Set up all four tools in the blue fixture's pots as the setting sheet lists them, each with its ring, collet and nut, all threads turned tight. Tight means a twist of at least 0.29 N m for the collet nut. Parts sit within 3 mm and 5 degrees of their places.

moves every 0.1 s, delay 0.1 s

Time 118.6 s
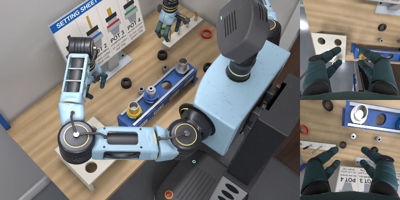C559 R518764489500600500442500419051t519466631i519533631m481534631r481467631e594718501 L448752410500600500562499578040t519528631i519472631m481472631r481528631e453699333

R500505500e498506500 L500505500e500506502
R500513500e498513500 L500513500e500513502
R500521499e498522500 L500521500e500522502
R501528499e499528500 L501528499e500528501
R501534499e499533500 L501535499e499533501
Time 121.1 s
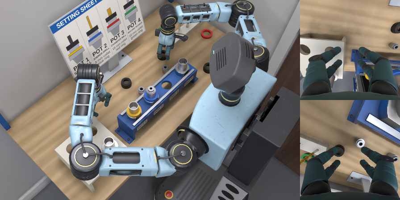C559 R517801494500600499478499403051t519466631i519533631m481534631r481467631e593751501 L448784410500600500562499578040t519528631i519472631m481472631r481528631e453731334

R495522528501443501500
R496520526501448501500
R497516520501458501500
R498512514501470501500
R499507508501482500500
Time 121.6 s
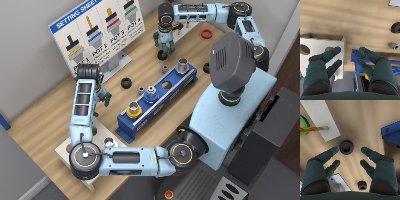C559 R515809505500600499547499412051t519466631i519533631m481534631r481467631e592753501 L448784410500600500562499578040t519528631i519472631m481472631r481528631e453731334

hold
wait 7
R500499499
hold
hold
R499509499e498500500
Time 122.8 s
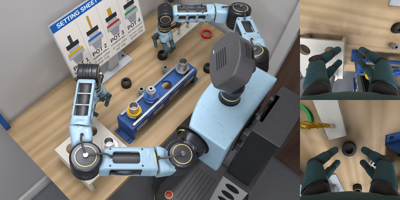C559 R515810506500600500557500418051t519466631i519533631m481534631r481467631e591754501 L448784410500600500562499578040t519528631i519472631m481472631r481528631e453731334

R499518500
R499526501
R500528501500500501500
R501525500
R501519499
